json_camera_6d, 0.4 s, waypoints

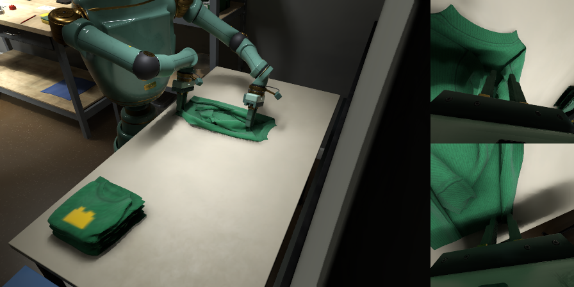R -152 -161 1358, -16 92 36, -43 27 -86, 22. L 140 -82 1254, -19 94 27, -42 17 -89, 26. Base. Camera 763, 1 -77 -63
{"right": {"position": [-0.152, -0.161, 1.358], "rotation": [0.889, 0.296, -0.350, -0.429, 0.267, -0.863], "gripper": 0.022}, "left": {"position": [0.140, -0.082, 1.254], "rotation": [0.889, 0.284, -0.359, -0.415, 0.168, -0.894], "gripper": 0.026}, "base": [0.000, 0.000, 0.000]}

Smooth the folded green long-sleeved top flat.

{"right": {"position": [-0.147, -0.174, 1.358], "rotation": [0.889, 0.297, -0.349, -0.441, 0.348, -0.828], "gripper": 0.026}, "left": {"position": [0.142, -0.097, 1.253], "rotation": [0.889, 0.284, -0.360, -0.428, 0.232, -0.873], "gripper": 0.029}, "base": [0.000, 0.000, 0.000]}
